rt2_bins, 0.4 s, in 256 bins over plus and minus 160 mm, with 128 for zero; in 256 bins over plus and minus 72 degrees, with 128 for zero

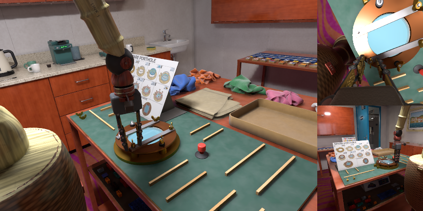R 396 -10 87, 0 0 -100, 94 -33 0, 36. Base. Camera 109 -586 487, 53 75 -40, 79 -61 -8

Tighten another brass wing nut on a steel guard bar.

0 128 126 127 128 128 84 255 128 128 128
